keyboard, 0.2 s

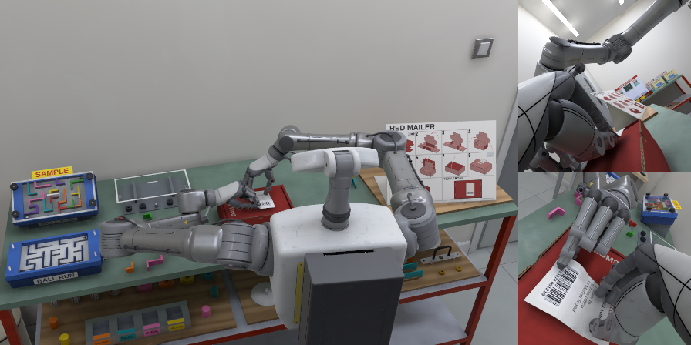R 16 1179 1571, 0 100 -6, -98 -1 -20, 28, tips 15 28 134, 24 73 136, 6 72 134, -11 74 131. L 4 1171 1492, 77 62 18, -60 79 -14, 0, tips 18 -45 133, 18 -55 134, 7 -49 68, -11 -46 60. Base. Camera 1274, 1 57 82, 100 -1 0

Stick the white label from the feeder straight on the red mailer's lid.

R> r11 w1 L> r2 thumb 0 16 9 index -5 -23 17
